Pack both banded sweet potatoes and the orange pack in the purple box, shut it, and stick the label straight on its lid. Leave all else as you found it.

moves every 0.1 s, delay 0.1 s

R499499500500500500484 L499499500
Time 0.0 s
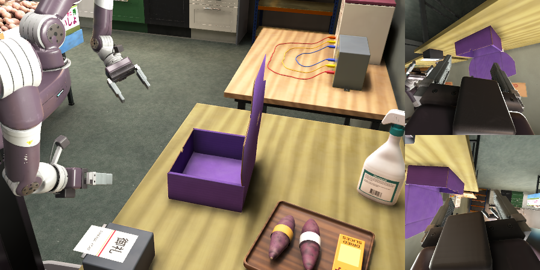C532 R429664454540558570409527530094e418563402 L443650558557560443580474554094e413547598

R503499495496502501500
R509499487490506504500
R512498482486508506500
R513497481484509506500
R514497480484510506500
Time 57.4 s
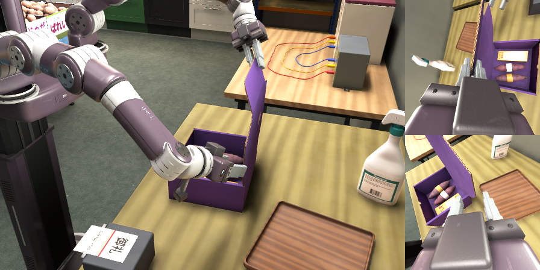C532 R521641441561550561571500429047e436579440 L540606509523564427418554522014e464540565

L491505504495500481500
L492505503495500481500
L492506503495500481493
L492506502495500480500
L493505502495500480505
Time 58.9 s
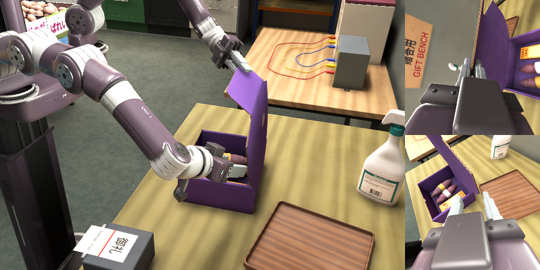C532 R521641440561550561571500429047e436578440 L533611512549534420457589511014e459538567

L498501501499500495500
L496503501498500490500
L495504500497500488500
L495504500497500487503
L495505500496500485500
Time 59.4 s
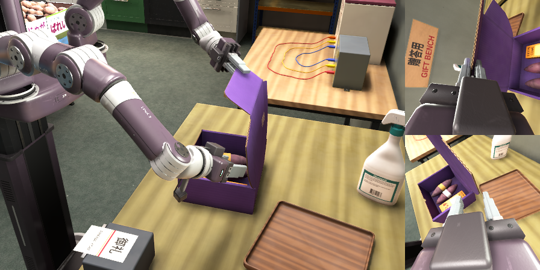C532 R521641440561550561571500429047e436579440 L532612512553526419467594509014e460541567

L495506500495500483500
L496508501495500482500
L497509501495500482500
L496519501497500488500
L494529501499500495512
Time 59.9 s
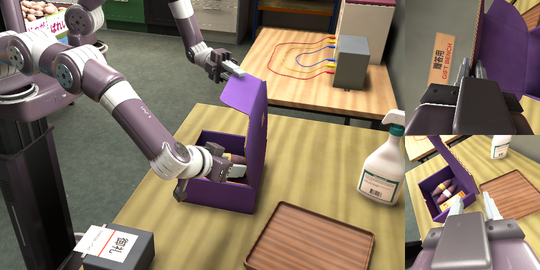C532 R521641440561550561571500429047e436579440 L530615512557503418496600501018e466552566

L496530501
L499526500500500500513
L501523500
L502521500500500501512
L504519499
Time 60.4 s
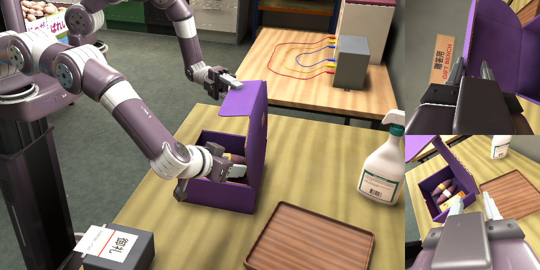C532 R521641440561550561571500429047e436579440 L529629512557500418501600500042e471565565

L506515499
L507513498
L507511498
L504507499
L501503500
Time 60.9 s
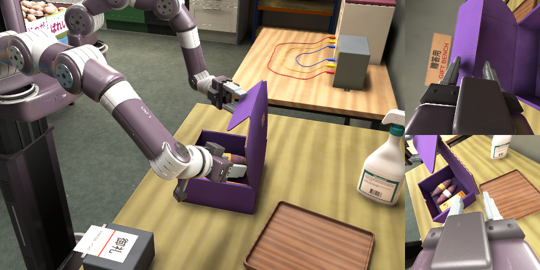C532 R521641440561550561571500429047e436579440 L532636511557500418501600500055e473573564

hold
hold
L494492502
L489483503
L489476503
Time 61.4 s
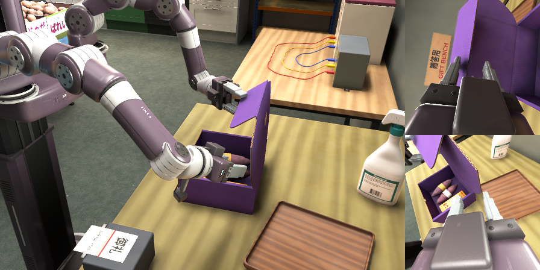C532 R521641440561550561571500429047e436579440 L532635511557500418500600500054e473572564

L491473503
L493473507499500503500
L493477512499500506500
L491484521498499511500
L490490529497499515500
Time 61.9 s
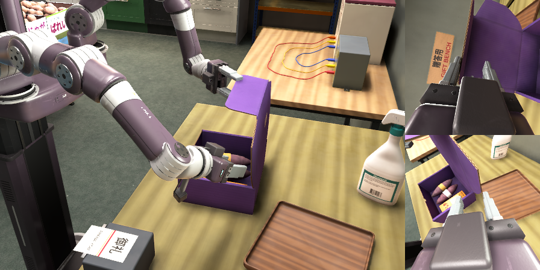C532 R521641440561550561571500429047e436579440 L527623515558503418494600500054e468558567

L494496531496498517500
L502500528496498518500
L510503525497499518500
L516505523497499518500
L518506523497499518500
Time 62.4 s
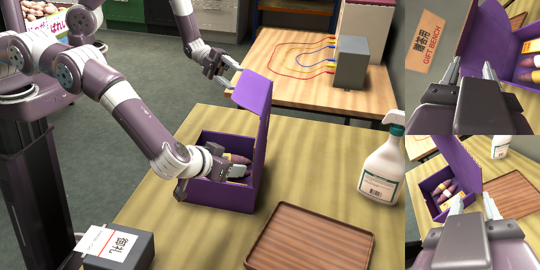C532 R521641440561550561571500429047e436579440 L528623529557517419463592493054e465550576

L517506523497498518500
L516505523497498518500
L516505522497498518500
L516506522497498518500
L515507521497498518500
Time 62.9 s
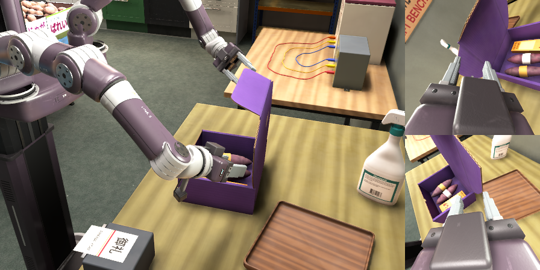C532 R521641440561550561571500429047e436579440 L538626541551530419435574486054e468551584

L514508518497498518500
L513508515497498518494
L511509512497498518500
L509510510497498518500
L508511507497498518500
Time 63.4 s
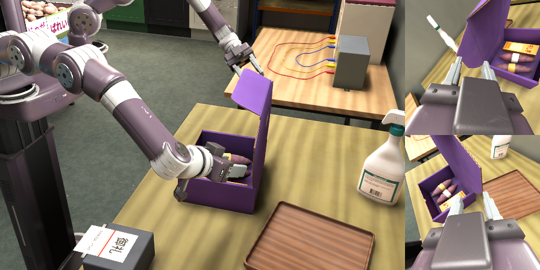C532 R521641440561550561571500429047e436579440 L545631549541541419414548481048e472557589

L507512505497497518500
L506512503497497518500
L505513501496498518500
L505513500496498518500
L504512501497498517500
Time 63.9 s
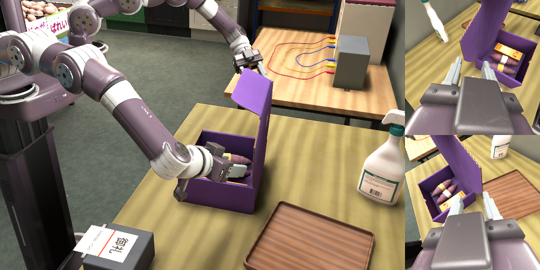C532 R521641440561550561571500429047e436578440 L549638551529548417404516476048e477567590

L502507501498499510500
hold
hold
hold
hold
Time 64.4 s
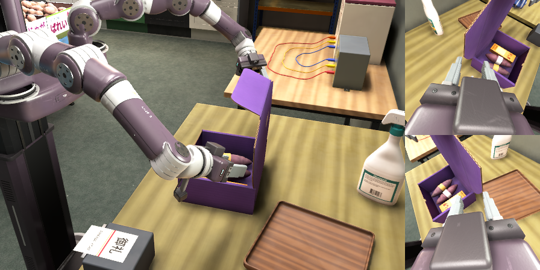C532 R521641441561550561571500429047e436578440 L551641551524550416403503474048e479575591

hold
L498499499
L497498499
L497497499
hold
hold
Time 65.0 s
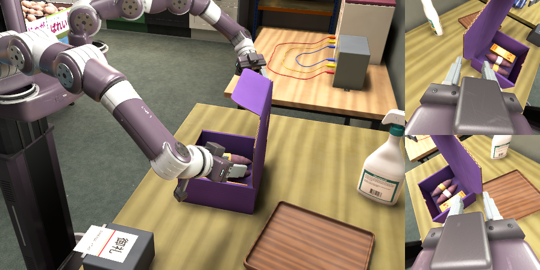C532 R521641441561550561571500429047e436578440 L550641551524549416403503474048e479574591

hold
R510501500499500499500 L509501494
R521503500498500498500 L518502488
R524505502498500498500 L519504485
R520505505499500498500 L515504485
R513504509 L507505485
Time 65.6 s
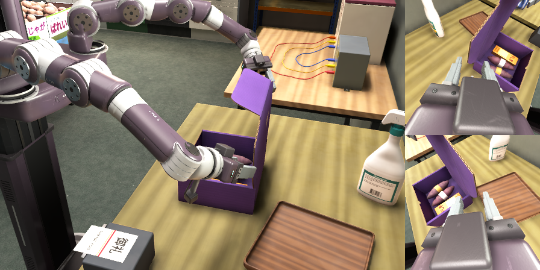C532 R528643441562551560571498429047e438589442 L556642547523550416403503475048e480583588

R508505512 L501504485
R505505514e502527509 L499504485
R504505514500500499488e502512509 L499505485500500499488
R500503510e505489503 L496504491
R496499505500501499489 L493501497500499500489
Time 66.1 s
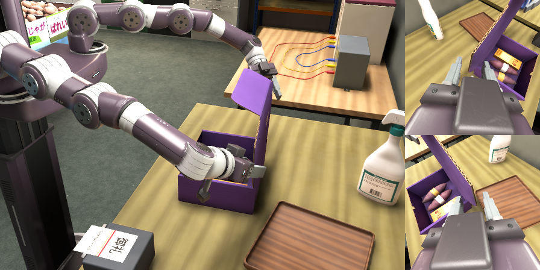C532 R534646446562550560571497430037e440602446 L559645539524550416403504475037e481589583

R490497506500506499500 L487498500500494500500
R483497509501512500492 L481498501499488500492
R479498512501515500500 L477498499499485500500
R480499515500517500491 L476499496500483500490
R485500517500517500494 L478500493500483501490
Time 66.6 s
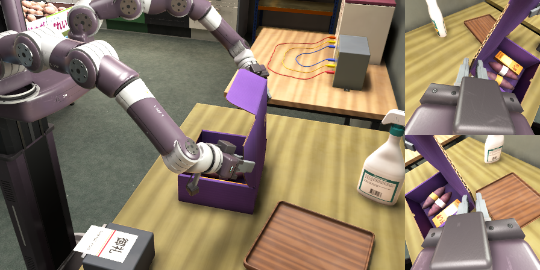C532 R529646450571548551560497420018e440576447 L553646539536548420408503460019e479572582

R488500515501517500497 L481500493499482501500
R490501517501517500496 L483500490499483500500
R492500516501517500500 L485499489500483500497
R495500514501517500500e497491526 L488499490500483500500e495492487
R497500512501518500500 L491499490499483500500
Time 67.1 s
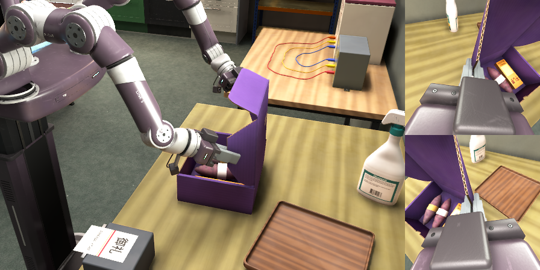C532 R523647458583548527532498405008e438562458 L543646535559548435425502434007e472558574

R498499511500517500500 L493499490499483500500
R499499511500517500500 L494499489499482500500
R500499511501518499500 L494499489499483500500
R501499511501518499500 L494499489499483500505
R502499511501518499500 L496499489499483500500
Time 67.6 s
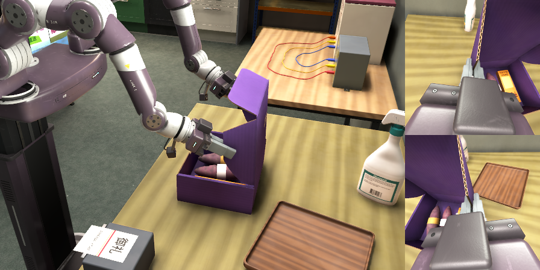C532 R522647463587548500500499400008e437559472 L539646531576548457450501413007e467555562

R503498510501518499492 L496499489499483500489
R503498511501518499500 L497498488499482500500
R504498511501517499500 L498498488499482500500
R503498508500512499500 L498498491499488500500
L499498494
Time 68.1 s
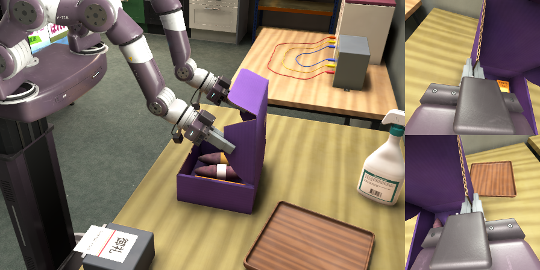C532 R522647468583549473469500405006e439559485 L537647526586549483481501402006e462554547

hold
hold
hold
hold
R495503503500500495507 L494503500498500495507
R489509504499500491500 L488508501496500491500
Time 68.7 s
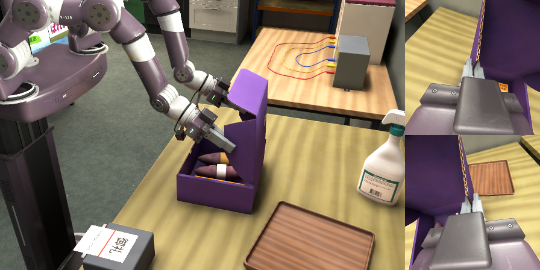C532 R522647469582548468464500407006e439560488 L537647525586549487485500401006e461555545

R486512505497499488500 L485512502496501488500
R487513505497499486500 L487513501496501486500
R488515505498499487500 L488515501496501487500
R489516504499499490500 L489516501496501490500
R490518504499499492500 L489517502497502493500
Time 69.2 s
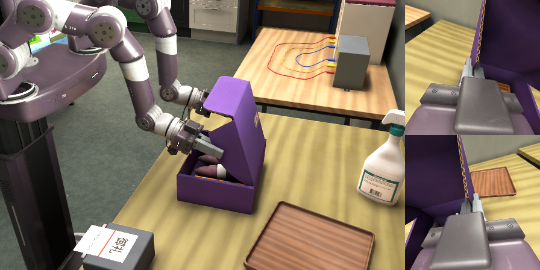C532 R515654471590529467465503406007e441571490 L529653527595529484484497401007e463567542

R491519503499498493507 L490518502498502494500
R491520502499497494500 L491519502498503494507
R492520502498497495500 L493520501498503494500
R493520501498497495500 L494520502499503494500
R495519501498497495500 L494518502500503495500
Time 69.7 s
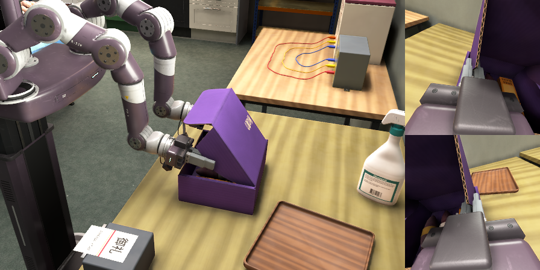C532 R510664472593518469468503405007e441585490 L525663528596517480480496402007e465583542

R496512501 L496511502
R498505501500499499500 L498504500
hold
hold
L493497501500500500519
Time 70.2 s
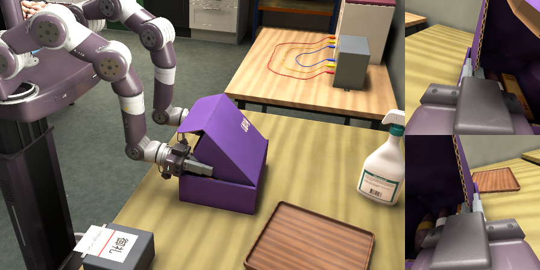C532 R509669472595514471470503405007e441593489 L524668529597514478478497402007e465591543

L485496503
L475495505
L471495508
L478495516502503502500
L489494524505507504500
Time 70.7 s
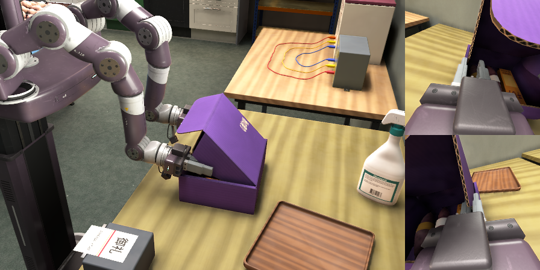C532 R509669472595514471471503404007e441593489 L513666532596515477478497403026e463589541

L500494533508509506500
L507493538509511508500
L510487533510512509500
L510479523511513509474
L509469511511513509500
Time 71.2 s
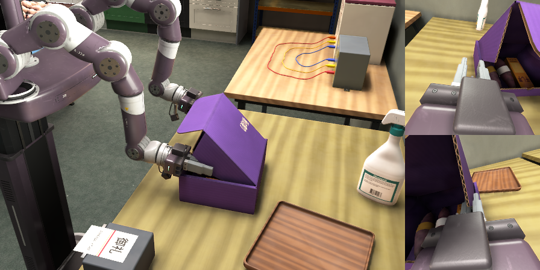C532 R509669473595514471471503404007e441593489 L515662547588532464460507409026e470577565

L509462501510513510500
L509459496510513510500
L509458495511513510500
L509461493511512509500
L510463490511512509500
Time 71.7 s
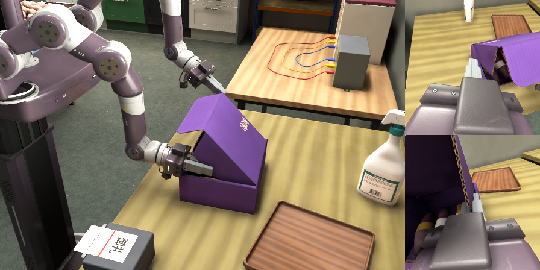C532 R509669472595514471471503404007e441593489 L520643547571553453438514422000e463547575

L510470482510513510500
L511478475510512509500
L511487466510512509500
L511493459510512509500
L512496455510512509500
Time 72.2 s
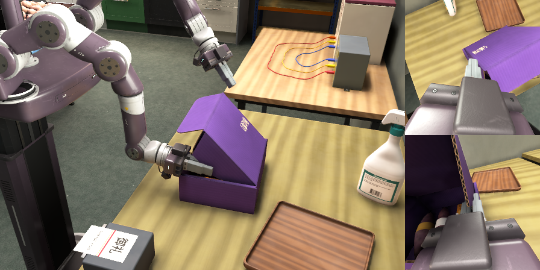C532 R509669472595514471471503404007e441593489 L526631534549572451420514441000e456533570

L511498454510512509500
L509503458509511508500
L506509464507509507500
L502518471505506505500
L499525476504504503500
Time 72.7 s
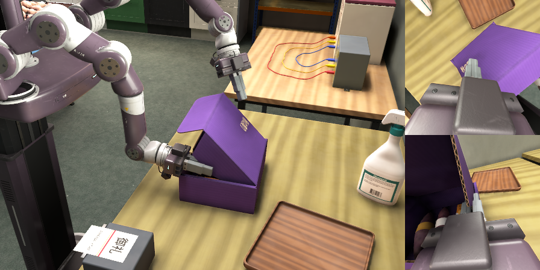C532 R509669472595514472471503404007e441593489 L532634512529585457409510460000e462540557

L497530478503503502500
L496531482502503502500
L493526489
L491517497
L493508501
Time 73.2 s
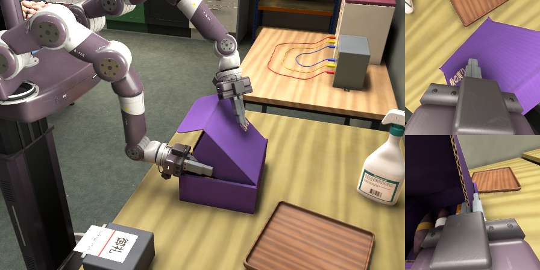C532 R509669472595514472471503404007e441593489 L530648503523588459407508465000e467552549

L496502501500500500500
hold
hold
L499499501
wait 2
L499499501
hold
L499499501
hold
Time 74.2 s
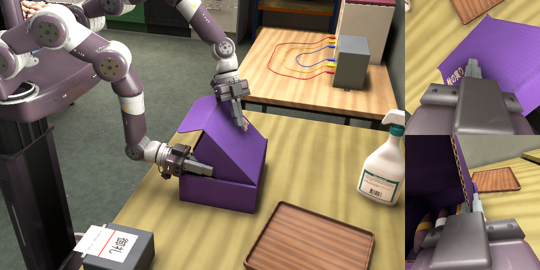C532 R509669472595514472471503404007e441593489 L529650503523588459407508465000e467553548

hold
R492498503500500499519
R483496505
R472495509
R464493511
R460493511
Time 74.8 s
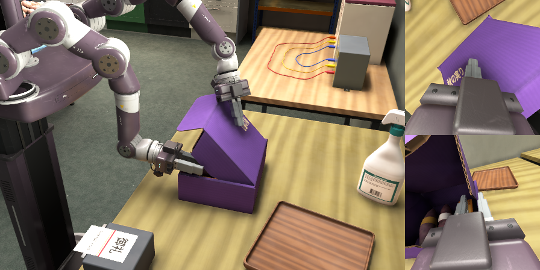C532 R501667475595514472471504404026e440591491 L529650503523588459407508465000e467553548

R460493511
R460494512
R463492512500500500474
R473484514500496503500
R485475516500492506500
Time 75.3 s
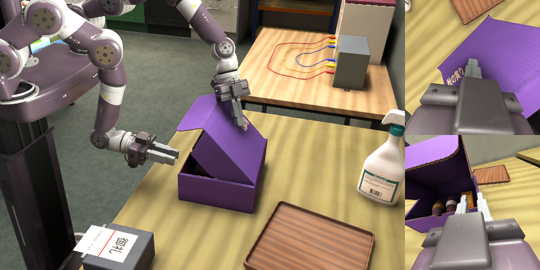C532 R481664481595515473472503404008e435588499 L529650503523588459407508465000e467553548

R496468517501489509500
R502462518502487510500
R504460519502486511500
R504460520501485511500
R505461520501485511500
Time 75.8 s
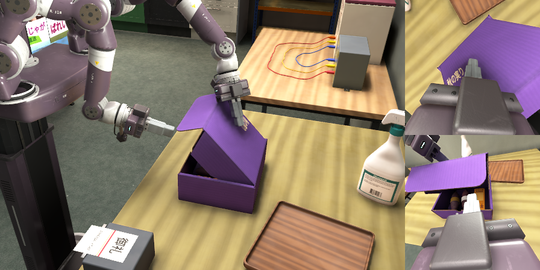C532 R480646491594533494493503400000e430562496 L529650503523588459407508465000e467553548

R507466518501486511500
R513477515501487510500
R519489511501489509500
R523496509501490508500
R523498507501491506500
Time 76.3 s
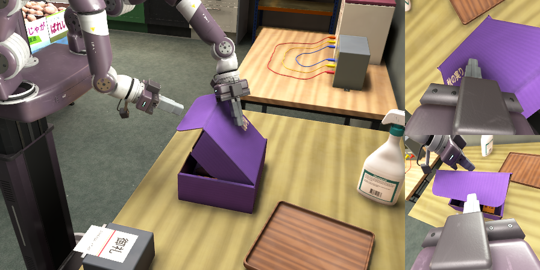C532 R487634499586549515514506401000e421539490 L529649503523588459407508465000e467553548

R514499504500495504500
hold
hold
hold
hold
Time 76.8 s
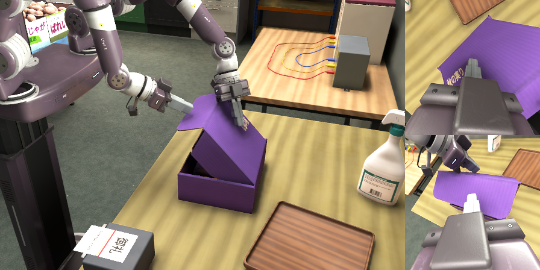C532 R492634501582553521520507402000e422538488 L529650503523588459407508465000e467553548

hold
R498499499
hold
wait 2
R499502501 L498499502
R499505503 L498498503
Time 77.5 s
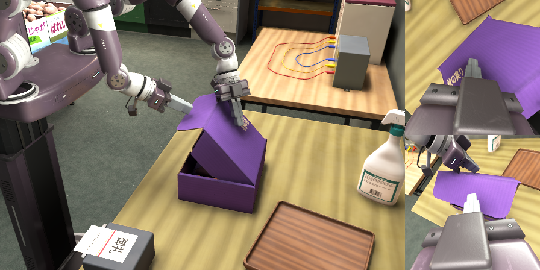C532 R492634500582553521520507402000e422538488 L529650503523588459407508465000e467553548

R499507504 L498497503
R499509503 L498498503
R498517503 L495501503
R496525502 L493504503
R497529501 L492505503
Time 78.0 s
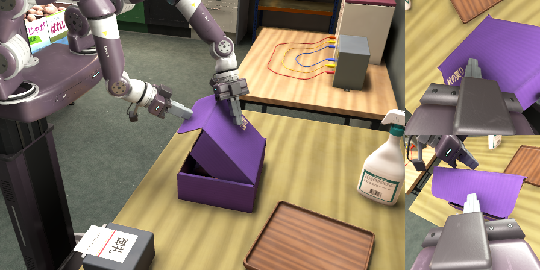C532 R491641502582553521520507402000e426542489 L528650505523588459407508465000e467552549

R499530500 L492506503
R502529499 L492506502
R504528498 L491507502
R505525498 L492507502
R504521498500500500500 L493507502
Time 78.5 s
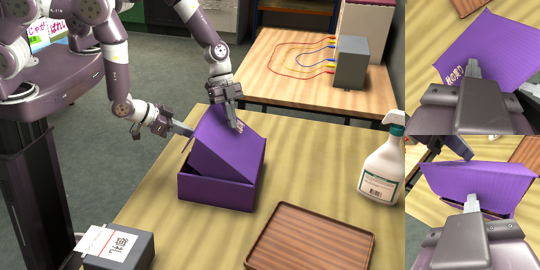C532 R493657501582553521520507402000e434557489 L524653506523588459407508465000e466552549

R503517498 L493507501
R502515499 L493507501
R500512500 L494507502
R498509501 L494507502
R496507501 L494507502
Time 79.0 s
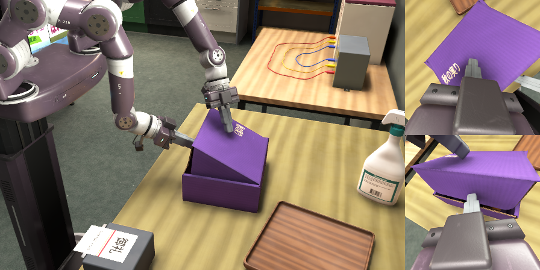C532 R494666501582553521520507402000e438566488 L522657507524588459407508465000e467553549

R496507501 L494508502
R496506501 L493509502
R496503501 L493509502
R494501502 L493510502
R492499503 L494510502
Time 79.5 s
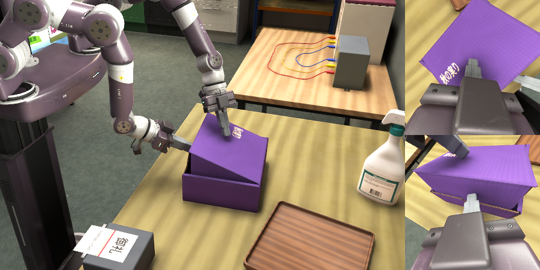C532 R492669501582553521520507402000e438569489 L520661507524588459407508465000e467554548

R490497502 L495509502
R489496501 L495508502
R487494498 L495508501
R485492495 L496508501
R484490493 L496508501
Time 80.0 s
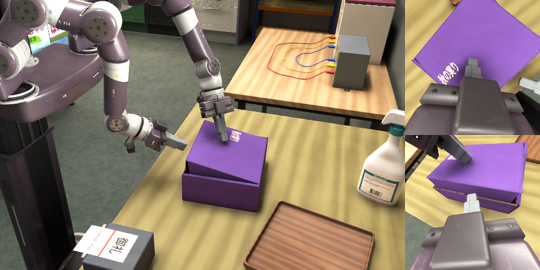C532 R487667501582553521520507402000e437568490 L518666508523588459407508465000e468557548

R483490493 L496509501
R483489492 L497508501
R484489493 L497508501
R490493496 L497508501
L497509501
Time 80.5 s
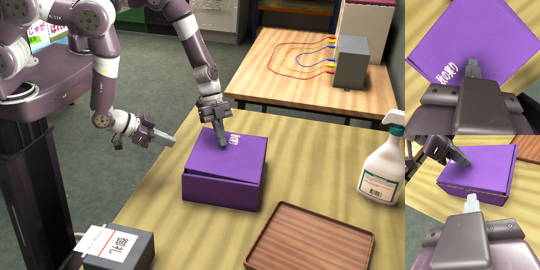C532 R478662498582553521520507402000e434563486 L517671508523588459407508465000e469561547

L498509500
L498508500
L498504500
hold
hold
